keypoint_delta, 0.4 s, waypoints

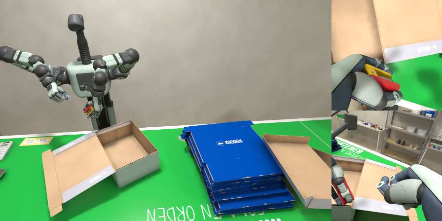R -505 470 861, 61 79 3, 14 -7 -99, 0, tips 29 55 86, 18 35 54, 4 34 54, -8 32 49. L -423 543 866, -80 59 9, -53 -77 36, 32, tips 13 -20 104, 19 -64 105, 3 -64 104, -11 -61 102. Base. Camera 766, -1 53 85, 100 1 0

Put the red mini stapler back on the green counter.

R499487500507494497502497497t500501500i500500500m500500499r500500500 L497510504485460477459447501t501494499i500504500m499502500r500500500 B500500500
